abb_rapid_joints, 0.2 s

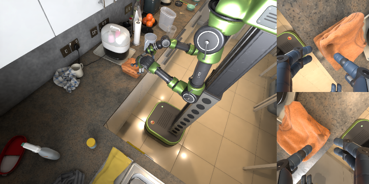R joints -27 -11 113 13 -47 162, 454 -3 1037, 21 15 -96, -74 -62 -26, 45, tips 0 -32 145, 12 31 146, -12 31 146. L joints -6 -17 117 30 -53 143, 454 123 1037, 22 -15 -96, 79 -55 26, 45, tips 0 32 145, 12 -30 146, -12 -30 146. Torso joints 838. Base. Camera 92 821 1903, 23 -49 -84, -84 -54 9
T_ROB_R: MoveAbsJ [-27.0,-11.4,112.5,13.5,-47.3,162.4], vmax, fine, tool0;
T_ROB_R: g_MoveTo 45.4;
T_ROB_R: Set_thumb [0.0,-31.7,145.4];
T_ROB_R: Set_index [11.5,30.8,146.4];
T_ROB_R: Set_middle [-11.5,30.7,146.3];
T_ROB_L: MoveAbsJ [-5.6,-17.1,117.4,30.1,-52.6,143.0], vmax, fine, tool0;
T_ROB_L: g_MoveTo 45.3;
T_ROB_L: Set_thumb [0.0,32.1,145.3];
T_ROB_L: Set_index [11.5,-30.3,146.3];
T_ROB_L: Set_middle [-11.5,-30.4,146.5];
Set_torso [838.4];
Set_base [0.0,0.0,0.0];

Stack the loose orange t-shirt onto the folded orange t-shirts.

T_ROB_R: MoveAbsJ [-25.7,-12.4,113.9,16.0,-48.3,158.8], vmax, fine, tool0;
T_ROB_R: g_MoveTo 45.6;
T_ROB_R: Set_thumb [0.0,-31.6,145.4];
T_ROB_R: Set_index [11.5,30.7,146.4];
T_ROB_R: Set_middle [-11.5,30.5,146.3];
T_ROB_L: MoveAbsJ [-4.0,-16.2,116.5,34.1,-54.9,139.5], vmax, fine, tool0;
T_ROB_L: g_MoveTo 34.5;
T_ROB_L: Set_thumb [0.0,24.1,145.3];
T_ROB_L: Set_index [11.5,-22.8,146.3];
T_ROB_L: Set_middle [-11.5,-22.5,146.5];
